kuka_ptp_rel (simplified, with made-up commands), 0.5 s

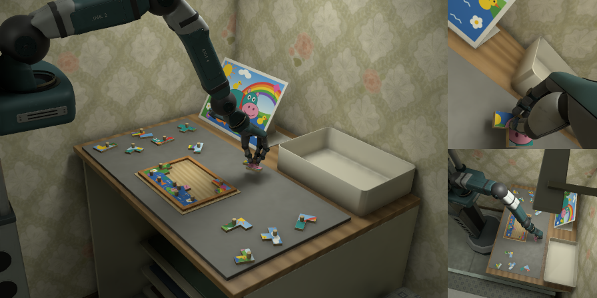R joints 7 70 87 -13 -6, 676 -65 76, -1 -7 -100, 100 -3 -1, 4, tips 15 38 124, 21 57 125, 4 57 125. Torso joints 808. Camera -152 -1271 850, 46 77 -45, 86 -50 2

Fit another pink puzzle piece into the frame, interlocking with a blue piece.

PTP_REL {A1 1.49, A2 -3.95, A3 1.06, A4 15.60, A5 -44.97}
GRIP(0.0)
